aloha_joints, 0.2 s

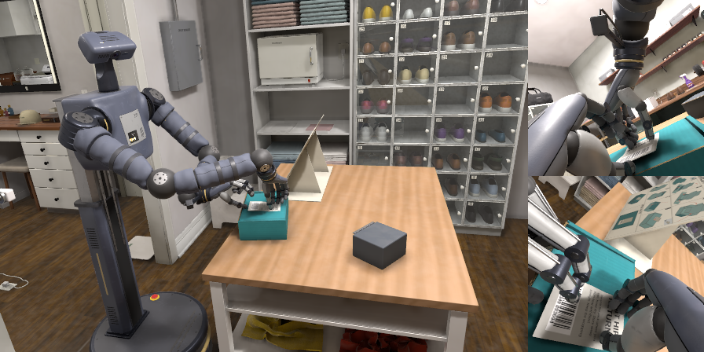R joints 59 10 -46 54 72 -77 -58, 635 -28 930, 3 -2 -100, 9 100 -1, 30, tips 15 25 124, 21 69 125, 4 70 125, -12 70 122, -28 72 109. L joints 44 7 -92 90 130 98 -79, 547 -38 949, 84 10 -53, -51 -17 -85, 37, tips 16 -17 125, 23 -69 125, 6 -69 125, -10 -40 66, -22 -39 60. Torso joints 750. Base. Camera 957 -1265 1523, -25 90 -36, 97 24 -7
[0.766, 0.120, -1.614, 1.569, 2.264, 1.713, -1.373, 0.39, 0.016, -0.017, 0.125, 0.023, -0.069, 0.125, 0.006, -0.069, 0.125, -0.010, -0.040, 0.066, -0.022, -0.039, 0.060, 1.036, 0.166, -0.795, 0.946, 1.262, -1.343, -1.018, 0.31, 0.015, 0.025, 0.124, 0.021, 0.069, 0.125, 0.004, 0.070, 0.125, -0.012, 0.070, 0.122, -0.028, 0.072, 0.109, 0.750, 0.000, 0.000, 0.000]

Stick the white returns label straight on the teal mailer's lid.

[0.721, 0.134, -1.581, 1.612, 2.219, 1.710, -1.415, 0.41, 0.015, -0.015, 0.125, 0.023, -0.069, 0.125, 0.006, -0.069, 0.125, -0.010, -0.041, 0.065, -0.021, -0.039, 0.060, 1.034, 0.158, -0.803, 0.926, 1.254, -1.338, -1.024, 0.37, 0.015, 0.025, 0.125, 0.021, 0.079, 0.127, 0.004, 0.069, 0.125, -0.012, 0.070, 0.122, -0.027, 0.071, 0.109, 0.749, 0.000, 0.000, 0.000]
